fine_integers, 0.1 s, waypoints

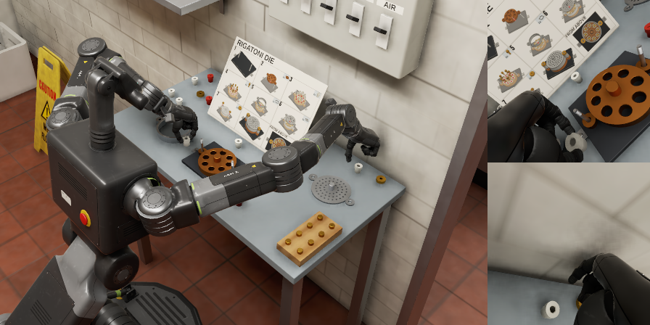R 755 -330 69, 0 0 -100, 91 -41 0, 45, tips 15 6 124, 15 88 125, 6 44 74, -10 40 66, -21 39 60. L 392 103 86, 0 0 -100, -98 21 0, 10, tips 15 -27 124, 16 -60 125, 7 -45 63, -10 -42 56, -22 -42 51. Base. Camera -430 -1054 1245, 51 54 -67, 73 -68 0
75497,-32989,6920,-26352,-17050,-35,4536,1480,563,12395,1505,8837,12536,645,4362,7436,-974,4009,6596,-2133,3908,5973,39249,10342,8625,-19786,24400,-29,1039,1475,-2716,12433,1619,-6048,12499,685,-4463,6276,-979,-4248,5568,-2207,-4173,5065,0,0,0

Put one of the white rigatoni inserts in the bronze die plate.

75469,-32951,6903,-26209,-17271,-22,4530,1474,567,12395,1509,8854,12536,568,4331,7421,-980,4006,6584,-2073,3918,5972,38837,750,8670,-19706,24491,-60,0,1875,-4516,11933,1815,-4532,11923,682,-4417,6301,-988,-4266,5554,-2173,-4176,5054,-8,-5,0
